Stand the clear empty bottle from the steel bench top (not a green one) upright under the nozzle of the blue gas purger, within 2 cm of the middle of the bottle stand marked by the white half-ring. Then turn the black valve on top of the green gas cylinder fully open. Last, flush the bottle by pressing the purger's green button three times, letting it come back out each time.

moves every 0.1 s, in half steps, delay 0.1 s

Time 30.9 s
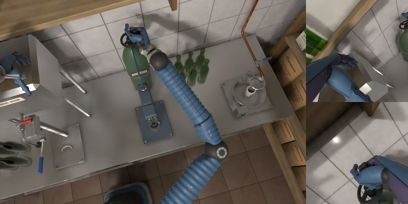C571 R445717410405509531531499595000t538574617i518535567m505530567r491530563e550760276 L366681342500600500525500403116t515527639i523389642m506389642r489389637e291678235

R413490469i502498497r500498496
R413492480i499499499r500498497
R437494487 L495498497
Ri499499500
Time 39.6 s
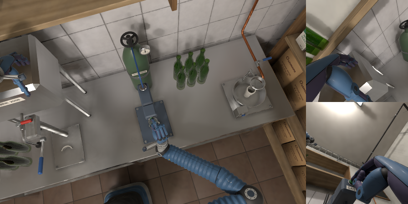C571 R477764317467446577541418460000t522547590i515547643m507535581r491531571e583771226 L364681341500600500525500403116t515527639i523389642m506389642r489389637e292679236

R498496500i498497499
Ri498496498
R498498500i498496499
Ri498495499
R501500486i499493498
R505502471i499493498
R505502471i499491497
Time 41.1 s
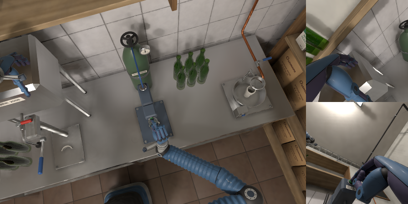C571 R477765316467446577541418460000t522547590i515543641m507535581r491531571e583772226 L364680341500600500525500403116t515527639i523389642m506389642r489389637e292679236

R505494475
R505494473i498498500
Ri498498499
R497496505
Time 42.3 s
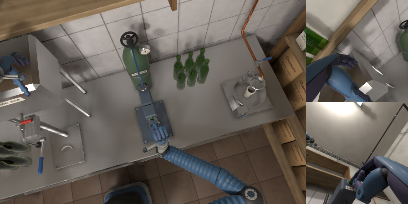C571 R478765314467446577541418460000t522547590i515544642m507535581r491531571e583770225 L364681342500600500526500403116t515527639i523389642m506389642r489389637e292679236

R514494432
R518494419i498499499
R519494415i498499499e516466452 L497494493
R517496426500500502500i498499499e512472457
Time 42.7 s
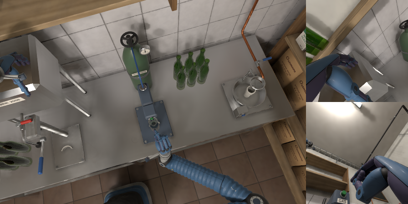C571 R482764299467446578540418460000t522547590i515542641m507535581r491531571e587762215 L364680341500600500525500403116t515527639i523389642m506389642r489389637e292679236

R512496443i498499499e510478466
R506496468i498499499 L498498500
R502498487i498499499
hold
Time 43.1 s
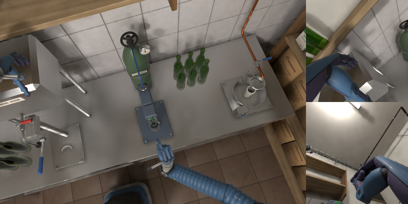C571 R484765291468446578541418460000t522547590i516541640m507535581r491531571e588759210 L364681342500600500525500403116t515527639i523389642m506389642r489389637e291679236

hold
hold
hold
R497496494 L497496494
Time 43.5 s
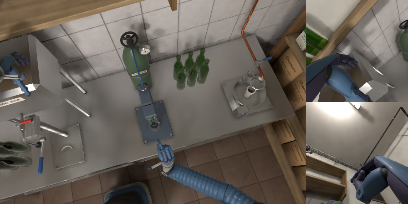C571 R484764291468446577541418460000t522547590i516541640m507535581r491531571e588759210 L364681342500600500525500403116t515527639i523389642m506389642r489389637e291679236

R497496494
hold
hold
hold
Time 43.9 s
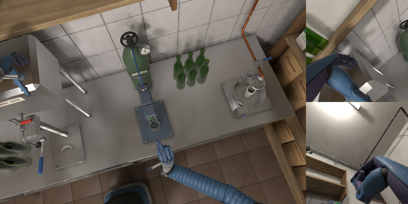C571 R484764291468446577541418460000t522547590i516541640m507535581r491531571e588759210 L364681342500600500525500403116t515527639i523389642m506389642r489389637e291679236

hold
hold
R497496496
hold
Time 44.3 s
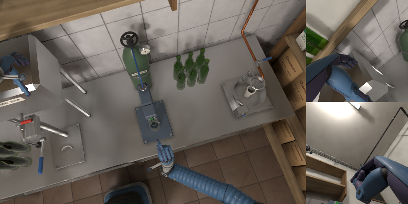C571 R484764291468446577541418460000t522547590i516541640m507535581r491531571e588759210 L364681342500600500525500403116t515527639i523389642m506389642r489389637e291679236

hold
hold
hold
hold
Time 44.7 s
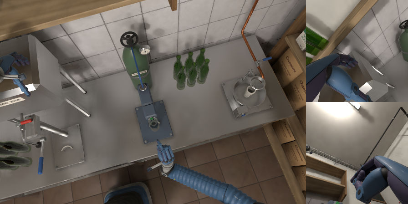C571 R484764291468446577541418460000t522547590i516541640m507535581r491531571e588759210 L364681342500600500525500403116t515527639i523389642m506389642r489389637e291679236

done
